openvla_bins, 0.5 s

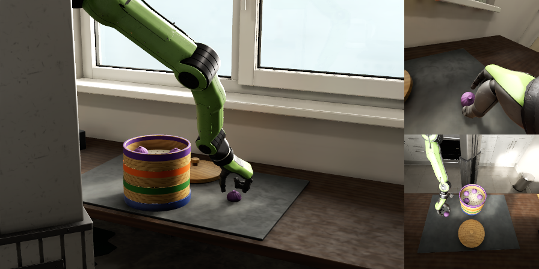R 98 163 1690, -14 80 59, 98 5 17, 32, tips 15 15 124, 15 79 126, 6 43 74, -10 40 66. Camera 668, 1 -96 -28

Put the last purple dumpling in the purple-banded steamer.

128 138 131 127 128 129 52 128 135 128 128 119 127 128 128 128 127 128 128
